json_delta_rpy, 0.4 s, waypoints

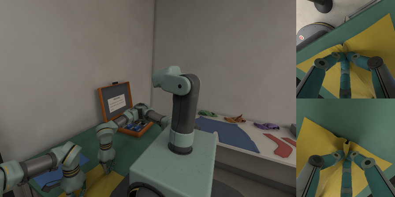R 422 -93 22, -1 0 -100, -100 0 1, 0, tips 0 -11 147, 5 4 149, -4 6 150. L 419 94 22, 0 0 -100, 100 1 0, 0, tips 0 11 148, 7 -4 148, -4 -3 148. Base. Camera -47 337 622, 46 -84 -28, -87 -48 4

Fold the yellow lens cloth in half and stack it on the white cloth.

{"right": {"position": {"x": 0.1, "y": 2.1, "z": 38.7}, "rotation": {"roll": -0.1, "pitch": 0.0, "yaw": 0.0}, "grip": 0.14, "thumb": {"thumb_x": 0.0, "thumb_y": 17.9, "thumb_z": -9.9}, "index": {"index_x": -25.7, "index_y": -15.2, "index_z": -18.8}, "middle": {"middle_x": 24.6, "middle_y": -17.4, "middle_z": -18.9}}, "left": {"position": {"x": 0.1, "y": -1.8, "z": 38.7}, "rotation": {"roll": 0.1, "pitch": 0.5, "yaw": -0.1}, "grip": 0.11, "thumb": {"thumb_x": 0.0, "thumb_y": -17.7, "thumb_z": -9.8}, "index": {"index_x": -23.7, "index_y": 13.9, "index_z": -16.8}, "middle": {"middle_x": 22.8, "middle_y": 14.1, "middle_z": -17.6}}, "base": {"forward": 0.0, "left": -0.2, "turn_left": 0.0}}
